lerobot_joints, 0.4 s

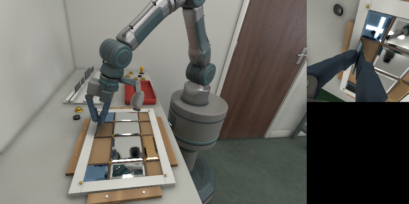R joints -34 26 103 -10 37 -49, 536 313 55, 26 5 -96, -96 0 -26, 4. Torso joints 44. Base. Camera 440 808 405, -17 -86 -48, -99 15 8
{"j1.pos": -34.2, "j2.pos": 25.9, "j3.pos": 102.6, "j4.pos": -9.8, "j5.pos": 37.4, "j6.pos": -49.0, "grip.pos": 4, "t1.pos": 44.2, "forward.pos": 0.0, "left.pos": 0.0, "turn_left.pos": 0.0}

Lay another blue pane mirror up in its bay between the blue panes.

{"j1.pos": -33.8, "j2.pos": 25.8, "j3.pos": 103.2, "j4.pos": -9.5, "j5.pos": 36.7, "j6.pos": -49.5, "grip.pos": 0, "t1.pos": 44.3, "forward.pos": 0.1, "left.pos": 0.0, "turn_left.pos": 0.0}
